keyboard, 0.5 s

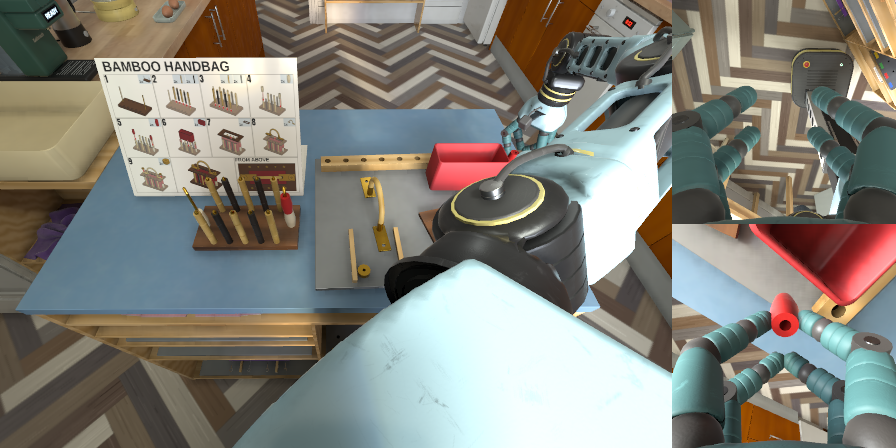R 441 480 564, 0 100 0, -62 0 79, 15, tips 18 -15 131, 19 16 131, -19 6 128, -19 -6 128. L -403 196 -104, 0 100 0, 63 0 77, 40, tips 19 28 131, 19 -28 131, -19 -28 131, -19 28 131. Base. Head -51 54. Camera 567, 0 81 58, 100 0 0

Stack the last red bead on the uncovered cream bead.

R> a99 r66 s19 q27 x15
